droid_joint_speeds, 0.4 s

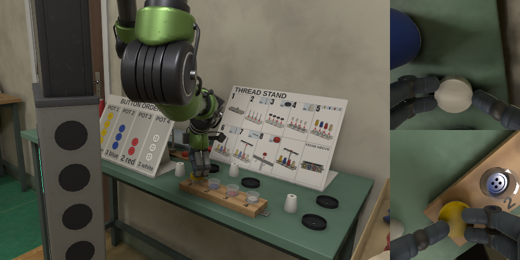R joints -46 -23 100 27 -48 133, 238 -4 40, 0 -4 -100, -17 -99 4, 13, tips 0 -14 126, 12 15 129, -12 16 129. L joints 64 22 43 41 -51 99, 350 653 1, -4 0 -100, 99 10 -4, 34, tips 0 26 129, 12 -24 130, -12 -26 130. Torso joints 845. Base. Camera -186 -779 429, 45 85 -27, 89 -46 3

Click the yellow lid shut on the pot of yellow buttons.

[-0.01, -0.02, 0.07, -0.03, -0.04, 0.04, 0.93, 0.000, 0.002, -0.001, 0.000, 0.000, 0.000, 0.000, 0.000, 0.000, 0.00, 0.00, 0.01, 0.00, 0.00, 0.00, 0.85, 0.000, 0.000, 0.000, 0.000, 0.000, 0.000, 0.000, 0.000, 0.000, -0.001, 0.000, 0.000, 0.000]
